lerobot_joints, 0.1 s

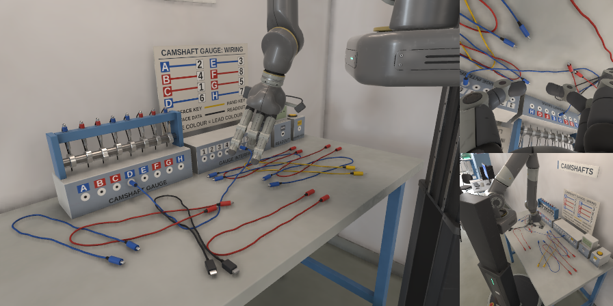R joints 34 38 8 147 1 -22 -105, 385 -123 991, 27 -1 -96, 5 100 0, 32, tips 0 -29 158, 30 118 163, 0 26 160, -30 125 157. Torso joints 986. Base. Camera 230 698 1255, 25 -91 -33, -97 -25 -4
{"j1.pos": 34.1, "j2.pos": 38.4, "j3.pos": 8.3, "j4.pos": 146.7, "j5.pos": 0.9, "j6.pos": -22.2, "j7.pos": -104.9, "grip.pos": 21, "thumb_x.pos": 0.0, "thumb_y.pos": -28.7, "thumb_z.pos": 157.8, "index_x.pos": 30.3, "index_y.pos": 117.7, "index_z.pos": 163.1, "middle_x.pos": 0.0, "middle_y.pos": 26.4, "middle_z.pos": 159.9, "ring_x.pos": -30.3, "ring_y.pos": 124.8, "ring_z.pos": 157.0, "t1.pos": 986.3, "forward.pos": 0.0, "left.pos": 0.0, "turn_left.pos": 0.0}

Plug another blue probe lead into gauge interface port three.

{"j1.pos": 35.0, "j2.pos": 38.4, "j3.pos": 9.1, "j4.pos": 146.4, "j5.pos": 1.1, "j6.pos": -21.0, "j7.pos": -103.6, "grip.pos": 21, "thumb_x.pos": 0.0, "thumb_y.pos": -28.8, "thumb_z.pos": 158.3, "index_x.pos": 30.3, "index_y.pos": 121.8, "index_z.pos": 159.2, "middle_x.pos": 0.0, "middle_y.pos": 26.5, "middle_z.pos": 159.8, "ring_x.pos": -30.3, "ring_y.pos": 124.3, "ring_z.pos": 157.4, "t1.pos": 986.2, "forward.pos": 0.0, "left.pos": 0.0, "turn_left.pos": 0.0}
